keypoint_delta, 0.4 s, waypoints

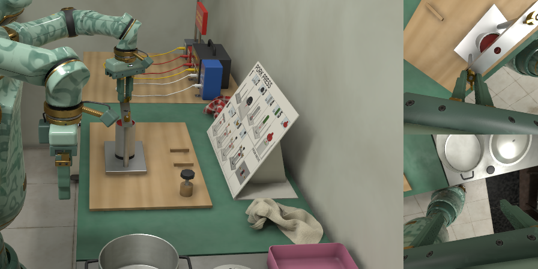R -212 577 938, 0 100 0, 17 0 -99, 110. L -176 684 1588, 0 100 0, -76 0 -65, 16. Base. Camera 875, 4 45 89, 100 -8 0

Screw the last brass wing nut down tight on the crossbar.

R500500500 L500501500499499527502499472 B500500500
